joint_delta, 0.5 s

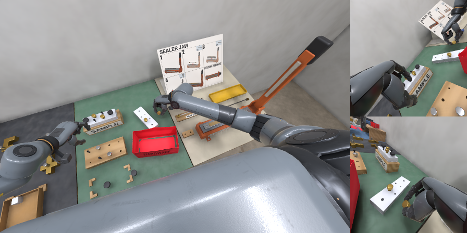R joints 23 37 -48 96 52 -43 10, 528 -46 61, -16 25 -95, 78 62 3, 6, tips 16 31 123, 25 61 125, 6 45 64, -13 42 57. L joints -1 102 -49 124 -38 -15 121, 436 299 174, 19 -6 -98, -93 30 -20, 24, tips 17 -19 124, 26 -74 125, 6 -44 75, -13 -40 66. Torso joints 800. Base. Camera 114 -19 717, 48 -14 -87, -28 -96 0

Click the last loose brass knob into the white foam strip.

R533445550408682482513494t503511497i499489496m500500500r500499501 L500500500500500500500501t500500500i500500500m500500500r500500500 B500500500
